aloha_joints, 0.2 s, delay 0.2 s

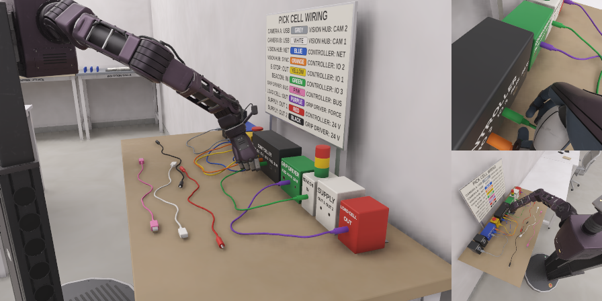R joints 38 69 -69 73 51 -51 149, 447 -514 34, 53 16 -83, -38 -83 -41, 8, tips 14 25 90, 15 55 91, 6 37 61, -8 34 54, -18 33 49. Torso joints 802. Base. Camera -307 -1255 417, 62 72 -30, 75 -66 -2
[0.660, 1.202, -1.209, 1.283, 0.891, -0.893, 2.596, 0.10, 0.014, 0.025, 0.090, 0.015, 0.055, 0.091, 0.006, 0.037, 0.061, -0.008, 0.034, 0.054, -0.018, 0.033, 0.049, 0.802, 0.000, 0.000, 0.000]

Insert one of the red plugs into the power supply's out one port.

[0.656, 1.300, -1.192, 1.437, 0.894, -0.948, 2.642, 0.10, 0.014, 0.025, 0.090, 0.015, 0.055, 0.091, 0.005, 0.037, 0.062, -0.008, 0.034, 0.055, -0.018, 0.033, 0.049, 0.802, 0.000, 0.000, 0.000]
